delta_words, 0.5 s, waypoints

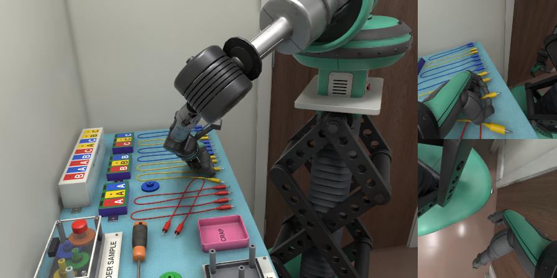R 457 869 1138, 64 73 -24, -63 68 37, 96, tips 15 -12 123, 21 106 124, 4 106 125, -13 107 122, -28 104 102. L -3 521 894, 45 89 7, 15 1 -99, 1, tips 18 -34 107, 20 -55 108, 6 -43 70, -10 -40 62, -21 -40 56. Base. Camera 1319, -1 42 91, 100 3 0

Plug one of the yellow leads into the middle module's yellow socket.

Rt500500500i500500500m500500500r500500500 L left 21 up 56 away 2 cw 1 tipleft 12 close 1t500499499i500503498m500499496r500499497l500499497 B500500500
